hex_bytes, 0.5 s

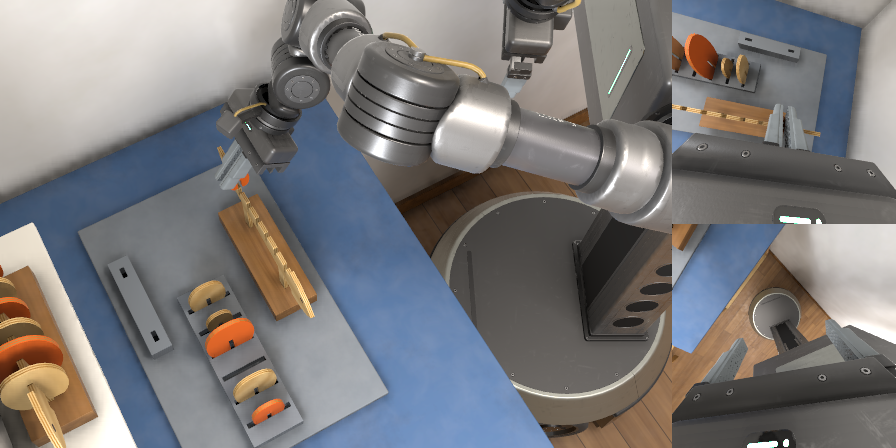R 218 889 676, -1 97 23, 9 -23 97, 110. L -140 1111 613, -50 82 -28, -49 0 87, 5. Base. Camera 1277, 1 90 44, 100 -1 0

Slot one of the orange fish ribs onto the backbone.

8008008008008008000007D77EF83C800800800FFF800800800
